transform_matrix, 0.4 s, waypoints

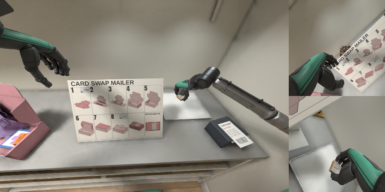R 549 -271 122, 10 -24 -97, 93 36 1, 34, tips 15 23 124, 21 72 125, 4 73 125, -12 70 122, -28 69 109. L 442 235 335, 0 1 -100, -98 20 0, 51, tips 15 -14 124, 21 -80 125, 4 -81 125, -13 -81 122, -28 -83 109. Base. Head -6 33. Camera 149 -9 492, 75 -9 -66, -10 -99 1
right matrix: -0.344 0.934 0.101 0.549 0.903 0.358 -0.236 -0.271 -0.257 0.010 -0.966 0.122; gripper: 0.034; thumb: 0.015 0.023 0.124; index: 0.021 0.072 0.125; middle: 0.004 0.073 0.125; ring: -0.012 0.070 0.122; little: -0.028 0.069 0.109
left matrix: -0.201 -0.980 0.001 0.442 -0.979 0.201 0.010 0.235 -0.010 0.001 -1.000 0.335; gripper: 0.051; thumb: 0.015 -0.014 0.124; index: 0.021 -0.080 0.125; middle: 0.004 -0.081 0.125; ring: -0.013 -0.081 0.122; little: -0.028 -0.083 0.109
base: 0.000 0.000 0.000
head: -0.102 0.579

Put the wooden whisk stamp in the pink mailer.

right matrix: -0.191 0.980 0.058 0.481 0.950 0.200 -0.240 -0.217 -0.247 0.009 -0.969 0.138; gripper: 0.020; thumb: 0.016 0.049 0.116; index: 0.021 0.057 0.121; middle: 0.004 0.064 0.122; ring: -0.012 0.067 0.121
left matrix: -0.201 -0.980 0.002 0.442 -0.979 0.201 0.010 0.235 -0.010 0.000 -1.000 0.335; gripper: 0.052; ring: -0.013 -0.080 0.122
head: -0.099 0.579
